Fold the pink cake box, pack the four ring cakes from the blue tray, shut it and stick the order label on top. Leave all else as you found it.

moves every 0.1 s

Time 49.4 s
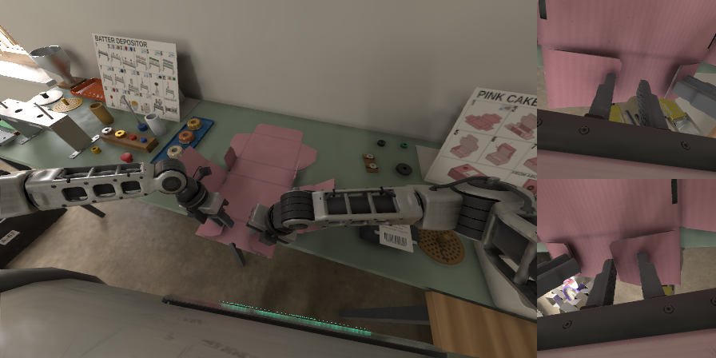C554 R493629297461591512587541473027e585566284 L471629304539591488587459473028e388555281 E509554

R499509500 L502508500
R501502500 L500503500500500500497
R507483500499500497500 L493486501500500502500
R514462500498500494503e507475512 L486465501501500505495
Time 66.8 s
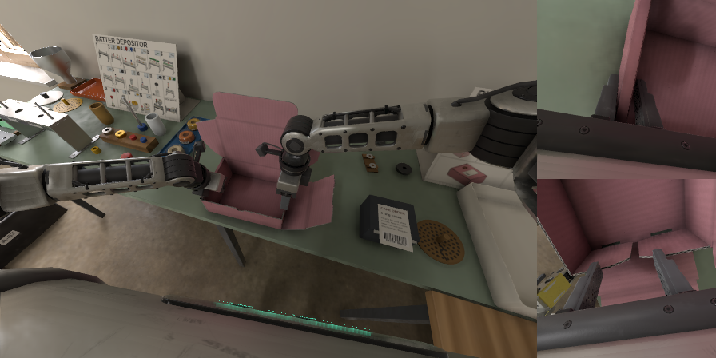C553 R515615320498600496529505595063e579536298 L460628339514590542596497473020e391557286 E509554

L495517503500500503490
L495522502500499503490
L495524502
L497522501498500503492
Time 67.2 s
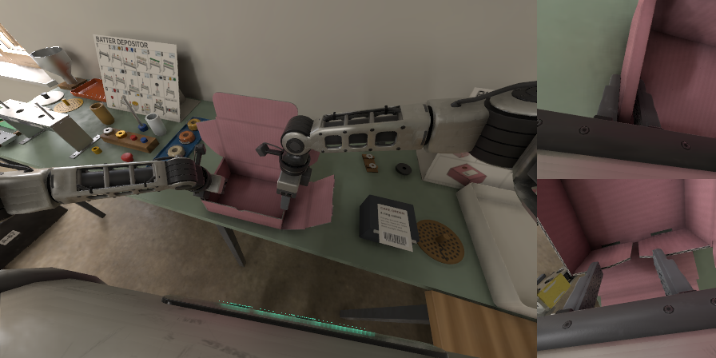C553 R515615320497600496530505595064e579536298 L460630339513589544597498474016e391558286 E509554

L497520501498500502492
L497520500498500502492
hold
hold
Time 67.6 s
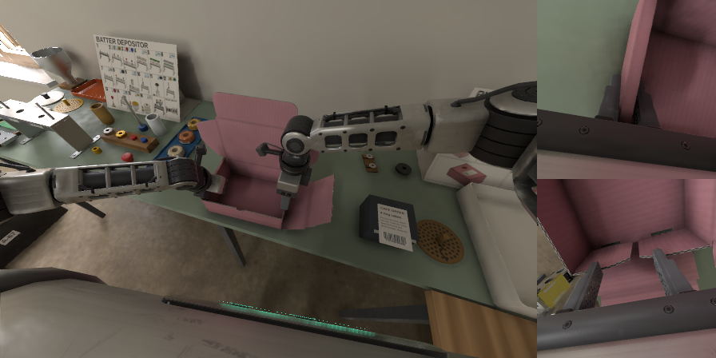C553 R515615320497600496530505595064e579536299 L460630339512589544597499474015e391558286 E509554

L498520500498501502506
hold
L498518501498500501500
L498514501
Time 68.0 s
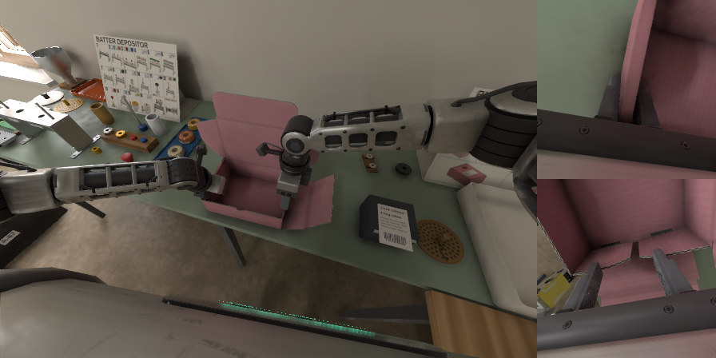C553 R515615320497600496530505595064e579536299 L460631339512589543597499474016e392558286 E509554

L498510501
L498504501
R502513499499500499500 L498501501
hold
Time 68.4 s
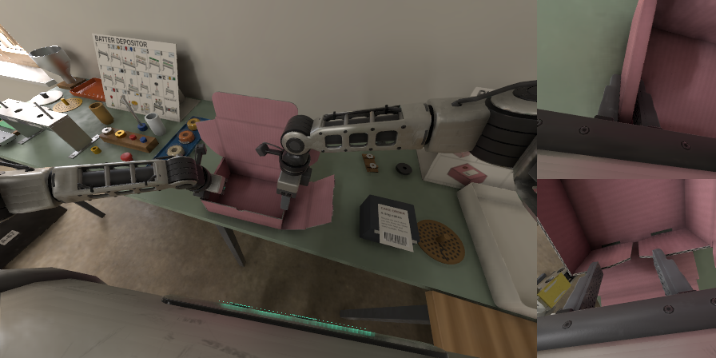C553 R515615320498600495530505595063e579536298 L460630338512590542597499474016e392558286 E509554

hold
L500498501500500501490
L500496501
L500495502
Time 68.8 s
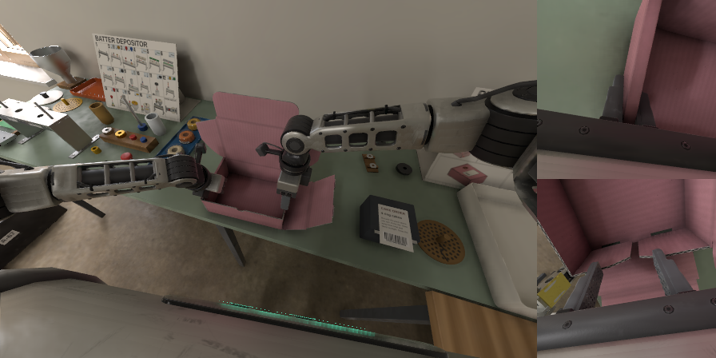C554 R515615320498600495530505595063e579536298 L459629338510590541597501474009e392558286 E509554

L501496502
L500497503501501499500
L499499503
hold
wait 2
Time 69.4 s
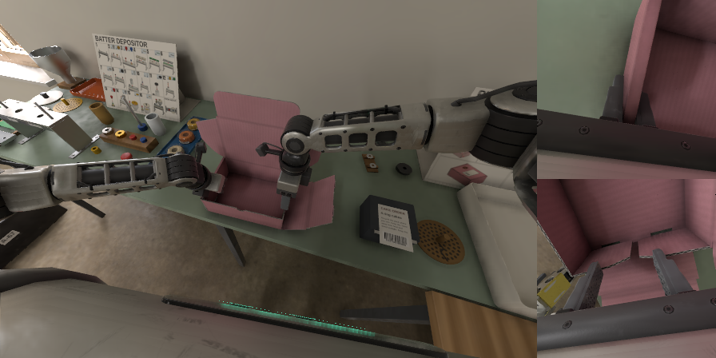C553 R515615320498600495530505595063e579536298 L459629338510590541597501474009e392558286 E509554

L499504502
L500509502
L500512502
L500516502
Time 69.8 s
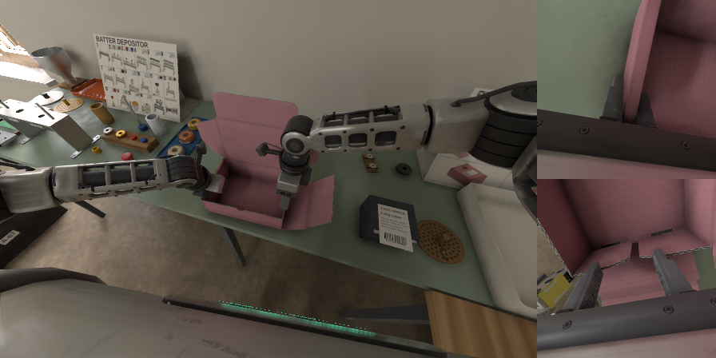C553 R515615320498600496530505595064e579536298 L459630339511590542597500474009e392558286 E509554

L500518501
L500518501
hold
hold
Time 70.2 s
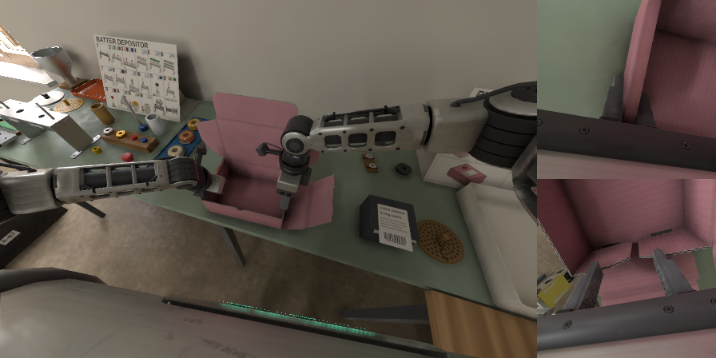C553 R515615321497600496530505595063e579536299 L459631339511590543597500474009e392559286 E509554

L501518500
L501518500499500500510
L501518501499500500503
L501516501
L501513502
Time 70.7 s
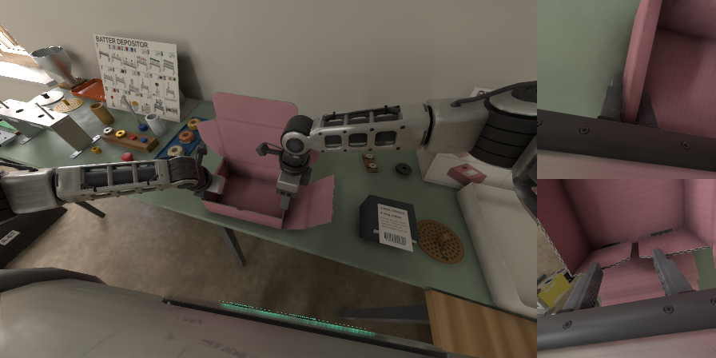C553 R515615320497600496530505595063e579536298 L459631339511591541597500474012e392559287 E509554

L501510502
L500504502
L500499502
L500499502
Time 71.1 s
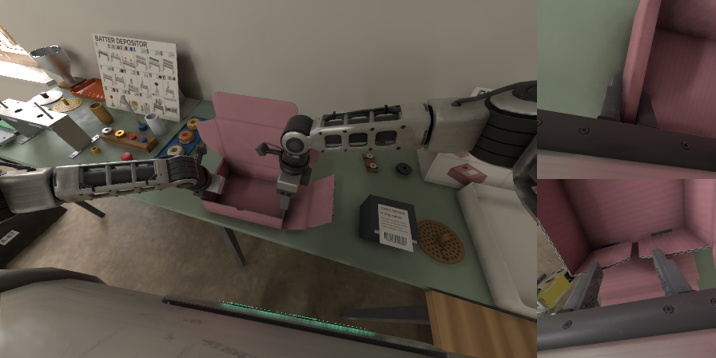C553 R515615320498600495530505595063e579536298 L459630338511591541597500474012e392558286 E509554

hold
hold
L501501501
hold
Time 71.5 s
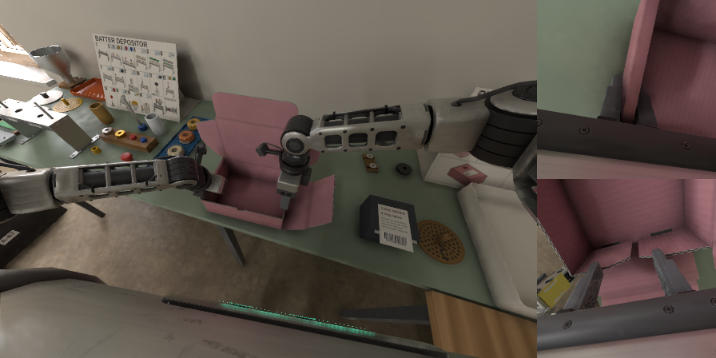C553 R515615320498600496530505595063e579536298 L459630339511590542597500474012e392558286 E509554

R503500498 L501502501500500500488
R503478498e504485500 L500503501
R504464499501505501497e511475498 L500504500
R509466498503511501500e518478494 L500504500e501498502
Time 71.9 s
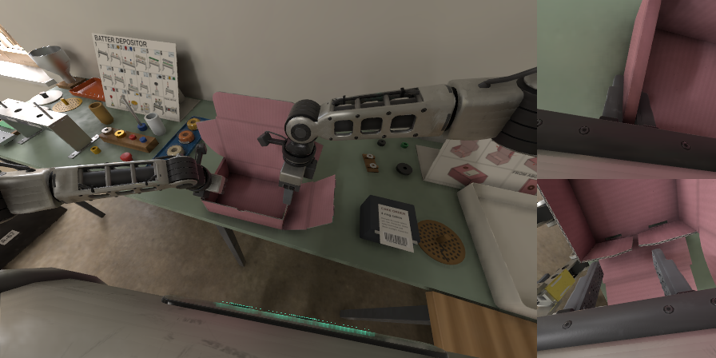C554 R517605319497600497534504594062e582530297 L459630339511590542597500474009e392558285 E509554

R514480498505516502497e522487491
R516490499505518502500
R516495498505518502497
R516496498506518502500
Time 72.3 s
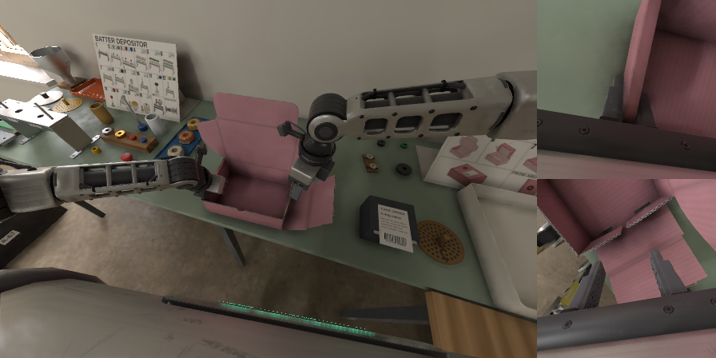C554 R523601318495600506557498582056e591527293 L459631339511590542597500474009e392558286 E509554

R516497498506519503496
R516497498505519503500
R517496498505518502497
R517496498505518502500
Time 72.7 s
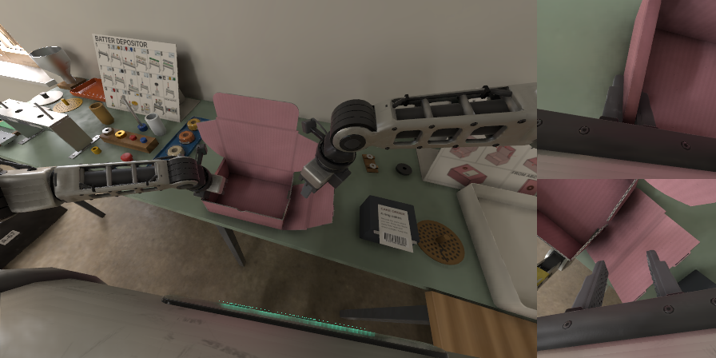C554 R530599317494599516578495563049e599526288 L459631339511590542597500474009e392558286 E509554

R517496498506518502497
R516496498506518502500
R516496498505518502497e513497489
R517497498505519503500e513498488
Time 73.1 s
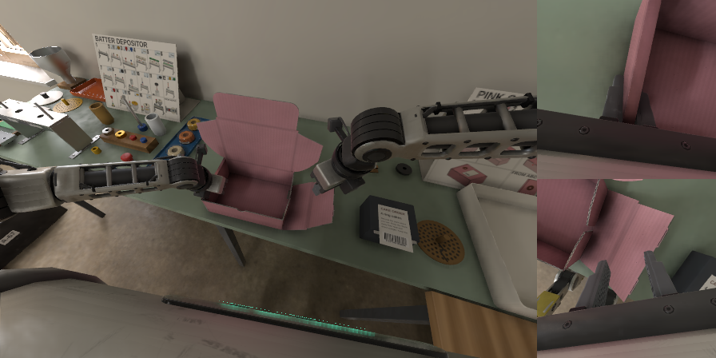C554 R537597316496597526592494539043e606525283 L459631339511590542597500474009e392558286 E509554

R517497498506519503496
R518497497505518502500
R517500498505518502497
R517505498506518502500
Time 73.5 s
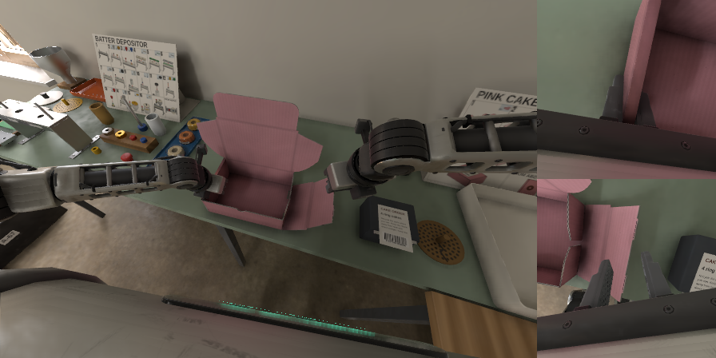C554 R545596315500594534599495512036e611526277 L459631339511590542597500474009e392558286 E509554

R518510497506518502497
R518513497505519502500
R518515498505519503497
R517515497506518503500e506512491
